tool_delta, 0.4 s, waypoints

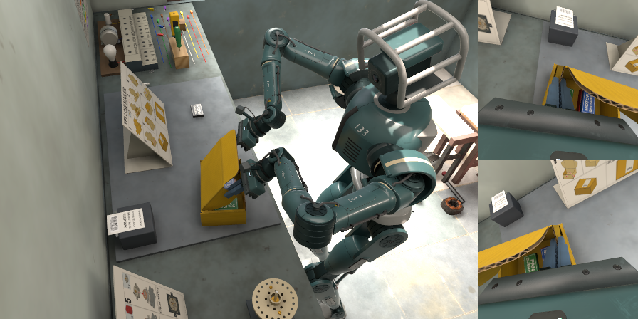R -29 972 938, -75 66 -1, 4 6 100, 2. L -15 974 737, -74 67 -8, -15 -5 99, 2. Base. Camera 1148, 1 74 67, 100 -2 0

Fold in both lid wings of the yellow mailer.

R470500504503523499498 L470501502497523500498
